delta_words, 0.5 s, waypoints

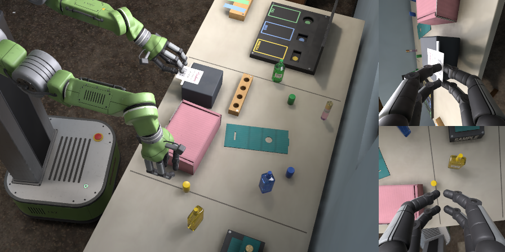R -59 1140 611, 23 97 -12, -44 0 -90, 5, tips 18 -10 146, 18 11 147, -18 11 146, -18 -11 147. L -27 1214 1043, 77 57 -28, -54 82 20, 0, tips 19 7 146, 18 -8 147, -18 -6 146, -18 5 146. Base. Camera 2094, 0 83 55, 100 0 0

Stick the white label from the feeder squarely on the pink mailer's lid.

R right 0 open 1t500500500i500500500m500500500r500500500 L right 1 up 46 near 4 tipnear 2 tipright 6t500487494i500522489m500517491r500482489 B500500500
